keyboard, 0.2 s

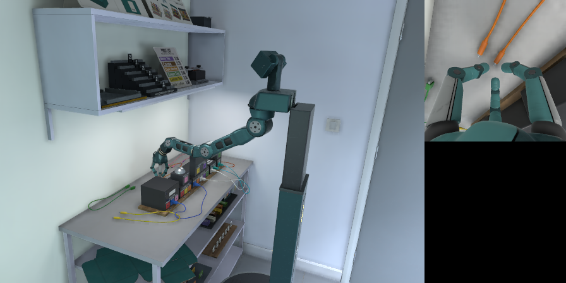R -300 788 1776, -5 100 2, 94 5 -33, 27, tips 0 -22 152, 19 11 152, -19 11 152. Base. Camera 1671, 1 30 95, 100 -4 0

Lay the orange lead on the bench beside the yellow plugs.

> d3 f4 w8 q1
